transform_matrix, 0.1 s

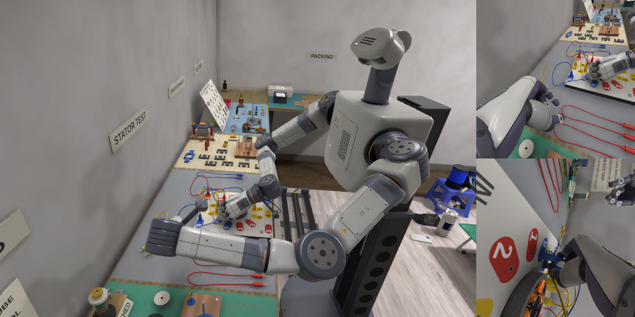R 520 -33 48, 60 -50 -63, 64 76 0, 0, tips 15 38 124, 16 59 126, 6 44 63, -10 41 57, -22 41 52. L 612 198 157, -43 -25 -87, -50 86 0, 8, tips 15 -30 125, 15 -63 125, 6 -43 74, -10 -40 66, -22 -39 60. Base. Camera 550 777 744, -9 -87 -48, -100 9 3
right matrix: -0.478 0.644 0.597 0.520 0.407 0.765 -0.499 -0.033 -0.778 0.004 -0.628 0.048; gripper: 0.000; thumb: 0.015 0.038 0.124; index: 0.016 0.059 0.126; middle: 0.006 0.044 0.063; ring: -0.010 0.041 0.057; little: -0.022 0.041 0.052
left matrix: -0.748 -0.505 -0.430 0.612 -0.437 0.863 -0.253 0.198 0.499 -0.002 -0.866 0.157; gripper: 0.008; thumb: 0.015 -0.030 0.125; index: 0.015 -0.063 0.125; middle: 0.006 -0.043 0.074; ring: -0.010 -0.040 0.066; little: -0.022 -0.039 0.060
base: 0.000 0.000 0.000

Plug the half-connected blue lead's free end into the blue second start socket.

right matrix: -0.486 0.645 0.590 0.518 0.408 0.765 -0.499 -0.034 -0.773 -0.002 -0.635 0.045; thumb: 0.019 0.068 0.110; index: 0.023 0.025 0.109; middle: 0.006 0.044 0.064; ring: -0.010 0.041 0.058; little: -0.021 0.040 0.052
left matrix: -0.749 -0.505 -0.430 0.612 -0.437 0.863 -0.254 0.198 0.499 -0.002 -0.867 0.157; index: 0.015 -0.064 0.126; middle: 0.006 -0.043 0.075; ring: -0.010 -0.041 0.066; little: -0.021 -0.039 0.060
